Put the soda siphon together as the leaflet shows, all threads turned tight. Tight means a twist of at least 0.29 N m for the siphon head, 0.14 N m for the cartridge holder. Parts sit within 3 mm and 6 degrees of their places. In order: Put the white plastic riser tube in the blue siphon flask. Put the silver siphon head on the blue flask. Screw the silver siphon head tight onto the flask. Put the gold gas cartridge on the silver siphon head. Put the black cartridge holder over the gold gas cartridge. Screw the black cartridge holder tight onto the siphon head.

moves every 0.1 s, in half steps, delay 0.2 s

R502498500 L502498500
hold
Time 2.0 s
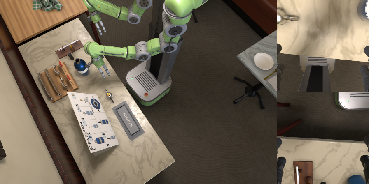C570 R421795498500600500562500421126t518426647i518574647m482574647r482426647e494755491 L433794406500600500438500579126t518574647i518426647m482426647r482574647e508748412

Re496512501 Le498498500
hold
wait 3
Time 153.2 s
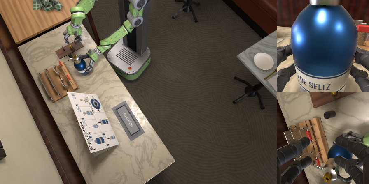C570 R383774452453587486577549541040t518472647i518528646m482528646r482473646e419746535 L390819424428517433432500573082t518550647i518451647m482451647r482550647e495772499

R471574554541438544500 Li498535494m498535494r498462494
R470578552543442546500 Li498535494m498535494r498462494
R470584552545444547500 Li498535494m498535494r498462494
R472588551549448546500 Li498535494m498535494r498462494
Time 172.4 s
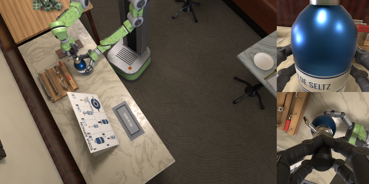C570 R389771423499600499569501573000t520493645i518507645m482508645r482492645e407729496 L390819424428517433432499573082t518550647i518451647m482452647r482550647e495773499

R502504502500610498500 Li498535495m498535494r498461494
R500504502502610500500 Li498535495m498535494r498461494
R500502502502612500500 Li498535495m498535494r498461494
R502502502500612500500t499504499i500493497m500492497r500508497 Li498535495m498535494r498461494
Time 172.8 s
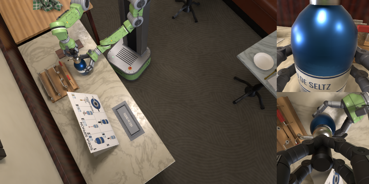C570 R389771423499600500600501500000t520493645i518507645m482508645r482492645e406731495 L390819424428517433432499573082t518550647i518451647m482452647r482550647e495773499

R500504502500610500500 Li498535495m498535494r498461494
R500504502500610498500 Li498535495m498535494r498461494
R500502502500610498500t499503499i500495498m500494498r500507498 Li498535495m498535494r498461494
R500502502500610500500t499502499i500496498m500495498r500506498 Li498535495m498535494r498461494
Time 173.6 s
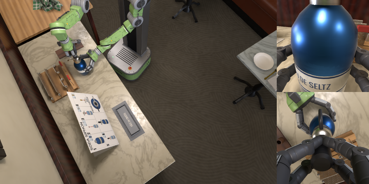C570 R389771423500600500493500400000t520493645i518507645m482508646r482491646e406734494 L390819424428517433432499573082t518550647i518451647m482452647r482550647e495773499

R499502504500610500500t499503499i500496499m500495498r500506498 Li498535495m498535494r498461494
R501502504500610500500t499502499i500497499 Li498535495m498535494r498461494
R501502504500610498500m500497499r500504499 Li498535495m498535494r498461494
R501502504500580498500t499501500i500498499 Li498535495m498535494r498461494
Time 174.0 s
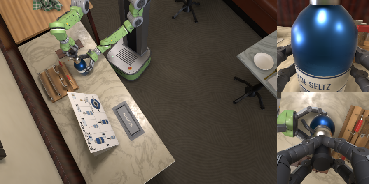C570 R389771423500600500423500436000t520493645i518507645m482508645r482491646e405735493 L390819424428517433432499573082t518550647i518451647m482452647r482550647e495773499

R501502504500536500500 Li498535495m498535494r498461494
Ri500499499r500503499 Li498535495m498535494r498461494
Rt499500500i500499500m500498500 Li498535495m498535494r498461494
R500498502500500500500i500500501m500499500r500502500 Li498535495m498535494r498461494
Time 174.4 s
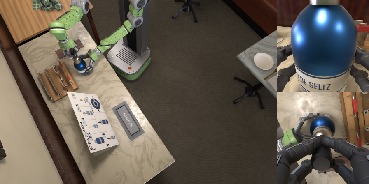C570 R389771423500600500406500467000t519493646i518507645m482509645r482491646e405735493 L390819424428517433432499573082t518550647i518451647m482452647r482550647e495773499

Li498535495m498535494r499461494
Li498535495m498535494r499461494
Ri500500499 Li498535494m499535494r499461493
Li498535494m499535494r499461493
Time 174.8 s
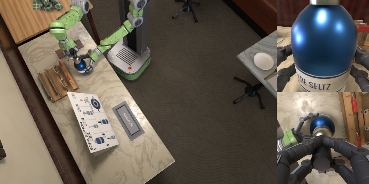C570 R388771423500600500405500467000t519492646i518507646m482509646r482491646e405735493 L390819424428517433432499573082t518550647i518451647m482452647r482550647e495773499

R501498504 Li499535495m499535494r499461494
Li499535495m499535494r499461494
Li499535495m499535494r499461494
Li499535495m499535494r499461494
Li499535495m499535494r499461494
Li499535495m499535494r499461494
Li499535495m499535494r499461494
Li499535495m499535494r499461494
Rt499500500r500502499 Li499535495m499535494r499461494
R501502504500498500500t499496501i500504501m500503500r500498500 Li499535495m499535494r499461494
R501504506500496500500t499490500i500510501m500509500r500492500 Li499535495m499535494r499461494
R501504506500496500500t499487501i500513502m500512501r500489501 Li499535495m499535494r499461494
R499502506500494500500t499487501i500511501r500489501 Li499535495m499535494r499462494
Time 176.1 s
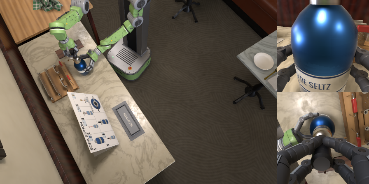C570 R388771423500600500406500467000t519492646i518508645m482509646r482490646e405735493 L390819424428517433432499573082t518550647i518451647m482452647r482550647e495773499

R499498504500488500500 Li499535495m499535494r499462494
R501498504500476500500t500498500r500497500 Li499535495m499535494r499461494
R503498503500442500500 Li499535495m499535494r499461494
R503496503500410500500t500501500 Li499535495m499535494r499462494
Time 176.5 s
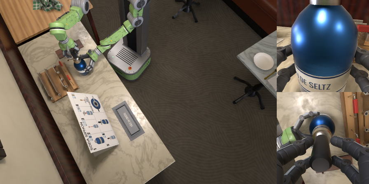C570 R388772423500600500409501459028t518477647i518521647m482521647r482478647e405736494 L390819424428517433432500573082t518550647i518451647m482452647r482550647e495773499

R501498504500396502500 Li499535495m499535494r499462494
R501498504498392500500 Li499535495m499535494r499461494
R501498504500392500500 Li499535495m499535494r499461494
R501496504500392500500 Li499535495m499535494r499462494
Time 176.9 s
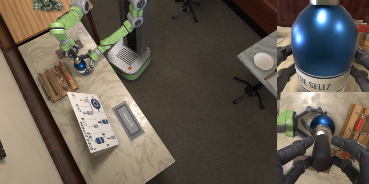C570 R388772423500600500452500412028t519478647i518522647m482521647r482478647e405735494 L390819424428517433432500573082t518550647i518451647m482452647r482550647e495773499

R501498504500392500500 Li499535495m499535494r499462494
R501498504500394500500 Li499535495m499535494r499461494
R501498504500394500500 Li499535495m499535494r499461494
R501498504500392500500 Li499535495m499535494r499462494
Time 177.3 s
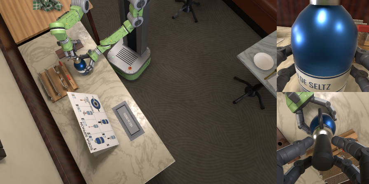C570 R388772423500600500529500404027t519478647i518522647m482521647r482478647e406734494 L390819424428517433432500573082t518550647i518451647m482452647r482550647e495773499

R501498504500392500500 Li499535495m499535494r499462494
R501498504498394500500 Li499535495m499535494r499461494
R503498503498394500500 Li499535495m499535494r499461494
R503498503500392502500 Li499535495m499535494r499462494
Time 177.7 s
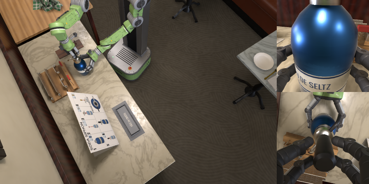C570 R388772423500600500589500454027t519478647i518522647m482521647r482478647e406732495 L390819424428517433432500573082t518550647i518451647m482452647r482550647e495773499

R500498502500392502500 Li499535495m499535494r499462494
R500498502500394500500 Li499535495m499535494r499461494
R501498504500394500500 Li499535495m499535494r499461494
R501498504500392500500 Li499535495m499535494r499462494
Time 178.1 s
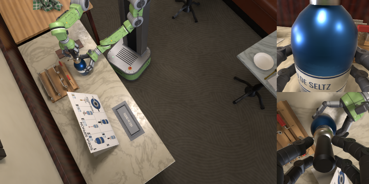C570 R388772423500600500595500531027t519478647i518522647m482521647r482478647e406730496 L390819424428517433432500573082t518550647i518451647m482452647r482550647e495773499

R501498504500392500500 Li499535495m499535494r499462494
R500496502498394500500 Li499535495m499535494r499461494
R503498503500394500500 Li499535495m499535494r499461494
R501498504500392500500 Li499535495m499535494r499462494
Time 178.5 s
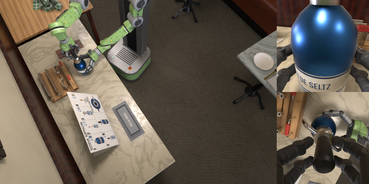C570 R388772423500600500553500585027t519478647i518522647m482521647r482478647e406728496 L390819424428517433432500573082t518550647i518451647m482452647r482550647e495773499

R500498502500392500500 Li499535495m499535494r499462494
R500498502498394500500 Li499535495m499535494r499461494
R503498503498394500500 Li499535495m499535494r499461494
R501498504500392500500t500503500i500496500m500496500r500503500 Li499535495m499535494r499462494
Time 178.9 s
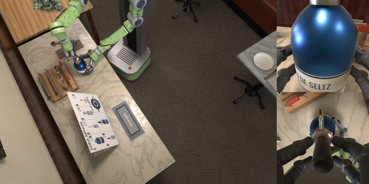C570 R388772423500600500476500597027t519478647i518522647m482521647r482478647e406724497 L390819424428517433432500573082t518550647i518451647m482452647r482550647e495773499

R501498504500392500500t500505500i500494500m500495500r500505500 Li499535495m499535494r499462494
R500498502500394500500t500505500m500495500r500505500 Li499535495m499535494r499461494
R500498502500394500500t500505500i500494500m500495500r500505500 Li499535495m499535494r499461494
R500496502498402500500t500505500i500494500m500495500r500505500 Li499535495m499535494r499462494
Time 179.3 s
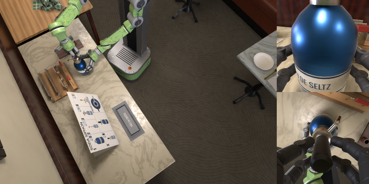C570 R388772424500600500409500543020t519482647i518518647m482518647r482481647e406720498 L390819424428517433432500573082t518550647i518451647m482452647r482550647e495773499

R501498504498436500500t500505500i500494500m500495500r500505500 Li499535495m499535494r499462494
R501500504500474500500t500504500m500496500r500505500 Li499535495m499535494r499461494
R501500504500492500500t500504499i500494498m500494498r500506498 Li499535495m499535494r499461494
R501500504500508500500t500507497i500489495m500489495r500512495 Li499535495m499535494r499461494
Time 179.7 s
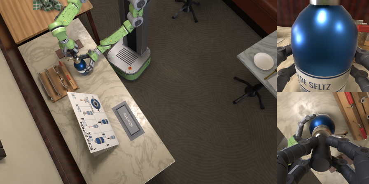C570 R388771423500600500401500486008t519488647i518511647m482512647r482486647e406717498 L390819424428517433432500573082t518550647i518451647m482452647r482550647e495773499

R499498504500548500500t500511495i500483492m500484492r500517492 Li499535495m499535494r499461494
R499498504500588500500i500485492 Li499535495m499535494r499461494
R498498502500608500500 Li499535495m499535494r499461494
R500496502500610500500t499507496i500488494m500489495r500513494 Li499535495m499535494r499461494
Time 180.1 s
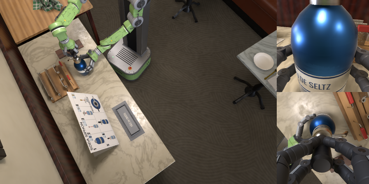C570 R388772423500600500400500499000t519491646i518507645m482507645r482490646e406718498 L390819424428517433432500573082t518550647i518451647m482452647r482550647e495773499

R501496504500610500500i500489494m500490495r500512494 Li499535495m499535494r499461494
R501496504500610500500i500490495m500491496r500511495 Li499535495m499535494r499461494
R500496502500610500500i500488494m500489495r500513494 Li499535495m499535494r499461494
R500496502500610502500t499510495i500486492m500487493r500515492 Li499535495m499535494r499461494
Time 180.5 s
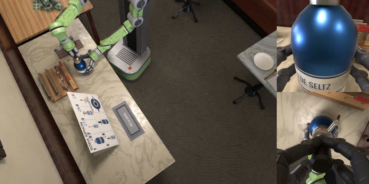C570 R388772424501600500437500578000t519491645i518506645m482506644r482491645e406723497 L390819424428517433432500573082t518550647i518451647m482452647r482550647e495773499

R501496504500610502500i500485492m500485493r500517492 Li499535495m499535494r499461494
R501496504500610500500 Li499535495m499535494r499461494
R498496502498610500500t499511495i500484491m500485492r500517491 Li499535495m499535494r499461494
R498496502498610500500 Li499535495m499535494r499462494
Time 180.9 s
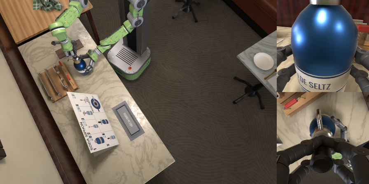C570 R388772424500600500514500599000t519492645i518506645m482506644r482491645e406727497 L390819424428517433432500573082t518550647i518451647m482452647r482550647e495773499

R501496504500610500500 Li499535495m499535494r499461494
R501496504502610500500t499510495i500484492r500517492 Li499535495m499535494r499461494
R500496502500610500500 Li499535495m499534494r499462494
R498496502500610500500t499509495i500485492m500486493r500516492 Li499535495m499534494r499462494
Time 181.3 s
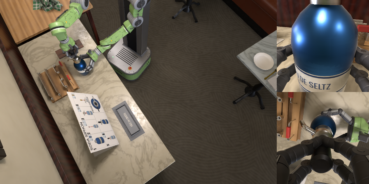C570 R388772424500600499575500566000t519492645i518506645m482506644r482491645e406730496 L390819424428517433432500573082t518550647i518452647m482452647r482550647e495773499

R499496504500610500500 Li499535495m499534494r499462494
R499496504500610500500t499509496i500486493m500487494r500515493 Li499535495m499534494r499462494
R500496502500610500500 Li499534495m499534494r499462494
R498496502500610500500i500485492m500486493r500516492 Li499534495m499534494r499462494
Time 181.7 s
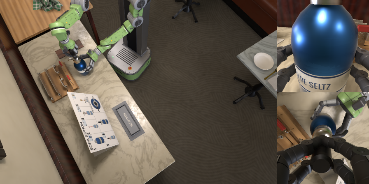C570 R388772423500600500600500491000t519492645i518506645m482506644r482491645e406732496 L390819424428517433432500573082t518550647i518452647m482452647r482550647e495773499

R499496504500610500500 Li499534495m499534494r499462494
R499496504500610500500i500486493m500487493r500514493 Li499534495m499534494r499462494
R499496504500610500500 Li499534495m499534494r499462494
R499496504500610500500t499508496i500487493m500488494 Li499534495m499534494r499462494
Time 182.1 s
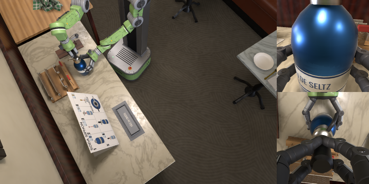C570 R388772423500600500553500415000t519492645i518506645m482506644r482491645e406734495 L390819424428517433432500573082t518550647i518452647m482452647r482550647e495773499

R499496504500610500500i500488494r500513494 Li499534495m499534494r499462494
R499496504500610500500 Li499534495m499534494r499462494
R499496504500610500500 Li499534495m499534494r499462494
R499496504500610500500 Li499534495m499534494r499462494
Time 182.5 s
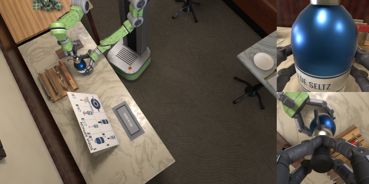C570 R388772423500600500485500401000t519492645i518507645m482506644r482491645e406735494 L390819424428517433432500573082t518550647i518452647m482452647r482550647e495773499

R501496504500610500500 Li499535495m499534494r499462494
R501496504500600500500 Li499535495m499534494r499462494
R501496504500560500500 Li499535495m499534494r499462494
Li499535495m499534494r499462494
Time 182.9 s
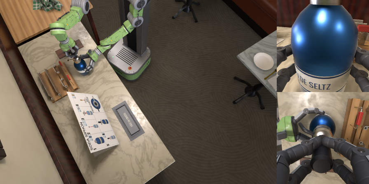C570 R388772423500600500413500451000t519492645i518507645m482506644r482491645e405736494 L390819424428517433432500573082t518550647i518452647m482452647r482550647e495773499

Rt499506497i500490495m500491496r500511495 Li499535495m499534494r499462494
Rt499504498i500493496m500494497r500508496 Li499535495m499534494r499462494
Li499535495m499534494r499462494
Ri500492496m500493497r500509496 Li499535495m499534494r499462494
R499494506t499506497i500490495m500491496r500510495 Li499535495m499534494r499462494
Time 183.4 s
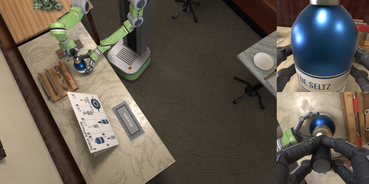C570 R388772423500600501406500466000t519491645i518507645m482507645r482491645e405736494 L390819424428517433432500573082t518550647i518452647m482452647r482550647e495773499

Rt499507497i500489495m500490495r500512495 Li499535495m499534495r499462494
R499494506 Li499535495m499534494r499462494
Li499535495m499534494r499462494
Li499535495m499534494r499462494
Li499535495m499534494r499462494
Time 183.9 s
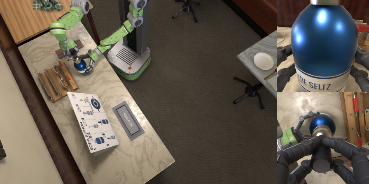C570 R388772424500600501406501466000t519491645i518507645m482506644r482491645e405736494 L390819424428517433432500573082t518550647i518452647m482452647r482550647e495773499

Rt499504498i500492496m500493497r500509496 Li499535495m499534494r499462494
Rt499497500i500502500m500503500r500500499 Li499535495m499534494r499462494
R501494504498498500500t499490501i500512501m500512502r500491501 Li499535495m499534494r499462494
R500494502498496500500t499488501i500514502m500514502r500488501 Li499535495m499534494r499462494
R500496502500490500500t500489501i500514502m500513502r500488501 Li499535495m499534495r499462494
R501498504500484500500t500492501i500507501m500507501r500493501 Lt500479499i499535495m499534495r499462494
R501498504500460500500t500498500i500502500r500498500 Li499535494m499535494r499461494
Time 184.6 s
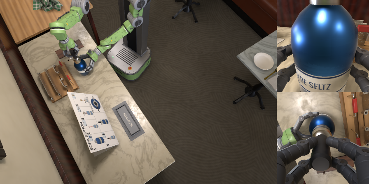C570 R388772423500600500406500465017t518483646i518515646m482515646r482484646e405736494 L390819424428517433432500573082t518550647i518451647m482452647r482550647e495773499

R501498504500424500500t500501500 Li499535494m499535494r499461494
R501498504500400500500r500501500 Li499535494m499535494r499461493
R501498504500394500500 Li499535495m499535494r499461494
R501498504500394500500t500501500 Li499535495m499535494r499461494
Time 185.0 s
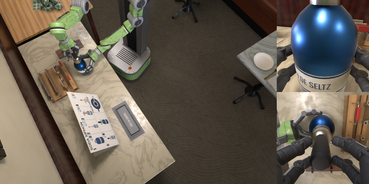C570 R388772423500600500422500437029t518477646i518522647m482522647r482478647e405736494 L390819424428517433432500573082t518550647i518451647m482452647r482550647e495773499

R501498504500392500500 Li499535495m499535494r499461494
R501498504498392500500 Li499536494m499535494r499461493
R501498504498392500500 Li499536494m499535494r499461493
R501498504500394500500 Li499536494m499535494r499461494
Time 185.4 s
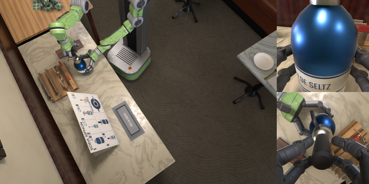C570 R388772423500600500490500400027t518478646i518522647m482522647r482478647e405735494 L390819424428517433432500573082t518550647i518451647m482452647r482550647e495773499

R501498504500394502500 Li499536494m499535494r499461494
R501498504500392500500 Li499535494m499535494r499461494
R501498504500392500500 Li499535495m499535494r499461494
R500498502500394500500 Li499535495m499535494r499461494
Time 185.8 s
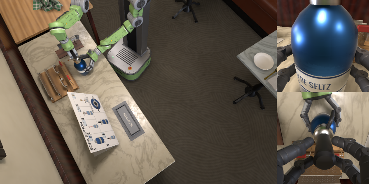C570 R388772423500600500571500430027t518479646i518522647m482522647r482478647e405733495 L390819424428517433432500573082t518550647i518452647m482452647r482550647e495773499

R503498503500394500500 Li499536494m499535494r499461493
R503498503500392500500 Li499536494m499535494r499461493
R501498504498392500500 Li499536494m499535494r499461493
R501498504498392500500 Li499536494m499535494r499461494
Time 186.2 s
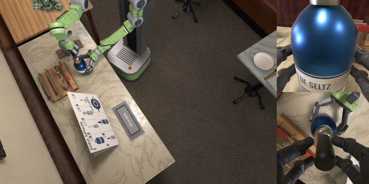C570 R388772423501600500600499492027t518479646i518522647m482522647r482478647e405731495 L390819424428517433432500573082t518550647i518452647m482452647r482550647e495773499

R500498502500394502500 Li499536494m499535494r499461494
R500498502500394502500 Li499535494m499535494r499461494
R501498504500394500500 Li499536494m499535494r499461493
R501498504500392500500 Li499536494m499535494r499461493
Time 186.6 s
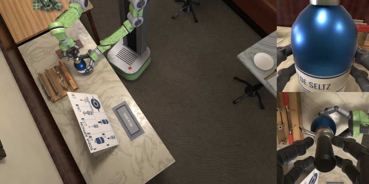C570 R388772423500600501569499573027t518479646i518522647m482522647r482478647e406728496 L390819424428517433432500573082t518550647i518452647m482452647r482550647e495773499

R501498504500392500500 Li499536494m499535494r499461494
R501498504500392500500 Li499535494m499535494r499461494
R501498504498394500500 Li499535494m499535494r499461494
R500498502498394500500 Li499535494m499535494r499461493
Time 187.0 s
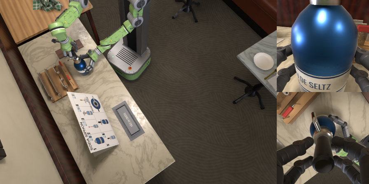C570 R388772423500600501506499600027t518479646i518522647m482522647r482478647e406725496 L390819424428517433432500573082t518550647i518452647m482452647r482550647e495773499

R500498502500394500500m500499500r500501500 Li499536494m499535494r499461493
R500498502500392500500t500505500i500495500m500495500r500505500 Li499536495m499535494r499461494
R503498503500392500500 Li499535494m499535494r499461494
R501498504500392500500t500505500i500495500m500494500r500505500 Li499535494m499535494r499461494
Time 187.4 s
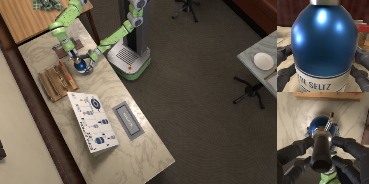C570 R388772423500600500433499574027t518479646i518522647m482522647r482479647e406722497 L390819424428517433432500573082t518550647i518452647m482452647r482550647e495773499

R501498504500394500500t500505500i500495500m500494500r500505500 Li499536494m499535494r499461493
R501498504500420500500t500504500i500495500m500494500r500505500 Li499536494m499535494r499461493
R501498504500458500500t500505500i500495500m500494500r500505500 Li499536494m499535494r499461493
R501498504500484500500t500501500i500498499m500498499r500503499 Li499535494m499535494r499461494
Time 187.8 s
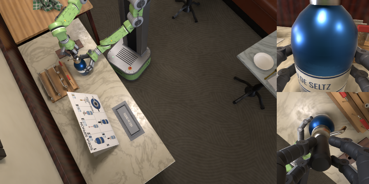C570 R388772423500600500400500504015t518485646i518516647m482516647r482484647e406718498 L390819424428517433432500573082t518550647i518451647m482452647r482550647e495773499

Rt500506497i500491496m500491495r500510495 Li499535494m499535494r499461494
R498498502498526500500t500511494i500483492m500483491r500518491 Li499535494m499535494r499461493
R498498502498572500500t500511494i500484492r500517491 Li499536494m499535494r499461493
R499496504500602500500t499508497i500490495m500489495r500512495 Li499536494m499535494r499461493
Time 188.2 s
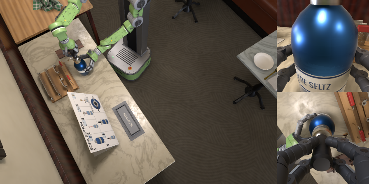C570 R388772423500600500401500486005t519489646i518510645m482509645r482489645e407718498 L390819424428517433432500573082t518550647i518452647m482452647r482550647e495773499

R501496504500610500500t499508497i500489495m500489495r500513495 Li499536494m499535494r499461493
R500496502500610500500t499509496i500487494m500487494r500515493 Li499535494m499535494r499461493
R500496502500610500500t499511495i500485493m500484493r500518492 Li499535494m499535494r499461493
R500496502500610500500t499512495i500483492m500483492r500518491 Li499535494m499535494r499461493
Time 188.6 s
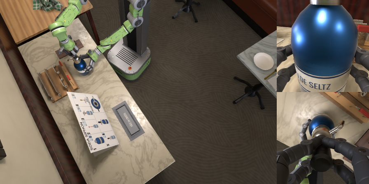C570 R388772424500600500412500547000t519492645i518507644m482506644r482492644e406721498 L390819424428517433432500573082t518550647i518452647m482452647r482550647e495773499

R501496504498610500500r500519491 Li499535494m499535494r499461493
R499498504500610500500m500483491 Li499535494m499535494r499461493
R499498504500610500500 Li499535494m499535494r499461494
R498498502500608502500t499509496i500486494m500486494r500516493 Li499535494m499535494r499461494
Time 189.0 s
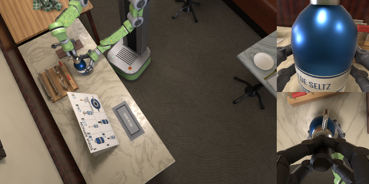C570 R388772423500600500473500596000t519493645i518506644m482505644r482492645e406725497 L390819424428517433432500573082t518550647i518452647m482452647r482550647e495773499

R500498502500608502500t499508497i500488495m500488495r500514494 Li499535494m499535494r499461493
R500498502500610500500t499507497i500489495m500489495r500512495 Li499535494m499535494r499461493
R498498502500610500500t499506498i500491496m500491496r500510496 Li499535494m499535494r499461493
R498498502500610500500t499504498i500494497m500494497r500508497 Li499535494m499535494r499461493
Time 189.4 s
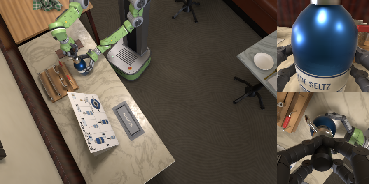C570 R388772423500600500560500580000t519493645i518507645m482506645r482492645e406729496 L390819424428517433432500573082t518550647i518452647m482452647r482550647e495773499

R499500504500610500500t499502499i500496499m500496499r500505498 Li498535494m499535494r499461493
R499500504500610500500t499501499i500497499m500498499r500504498 Li498535494m499535494r499461494
R499498504500610500500t499501500i500498500m500498500r500502500 Li498535494m498535494r499461494
R498500502500610500500t499500500i500499500m500499500 Li498535494m498535494r498461493
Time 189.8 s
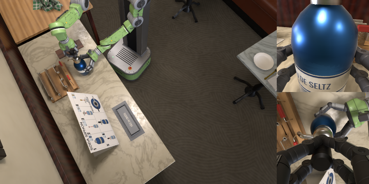C570 R388772423500600500599500511000t519492646i518508646m482507645r482492646e406732495 L390819424428517433432500573082t518550647i518452647m482452647r482550647e495773499

R498500502500610500500r500501500 Li498535494m498535494r498461493
R499500504500610500500t499500500 Li498535494m498535494r498461493
R499500504500610500500i500499500m500499500 Li498535494m498535494r498461493
R499500504500610500500r500500499 Li498535494m498535494r498461494
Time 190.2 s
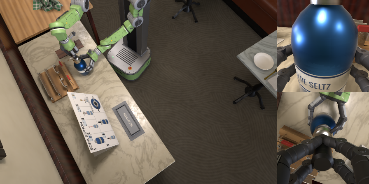C570 R388772423500600500577500436001t519492646i518509646m482508646r482492646e406734495 L390819424428517433432500573082t518550647i518452647m482452647r482550647e495773499

R499500504500610498500t499499500 Li498535494m498535494r498461494
R499500504500610498500m500500499 Li498535494m498535494r498461493
R499500504500610500500i500499500 Li498535494m498535494r498461493
R499500504500610500500i500501500 Li498535494m498535494r498461493
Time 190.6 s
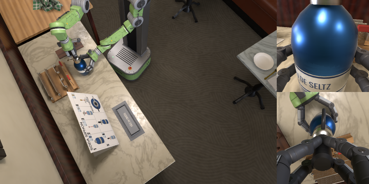C570 R388772423500600499516499401002t519491646i518509646m482509646r482491646e405735494 L390819424428517433432500573082t518550647i518452647m482452647r482550647e495773499

R499500504500610500500t499501500i500499500m500498500r500502500 Li498535494m498535494r498461493
R499500504502610500500t499503499i500496498m500496499r500505499 Li498535494m498535494r498461494
R499500504502608500500t499504499i500494498m500494498r500506498 Li498535494m498535494r498461494
R499498504500580500500t499503499i500496498m500496498r500505498 Li498535494m498535494r498461493
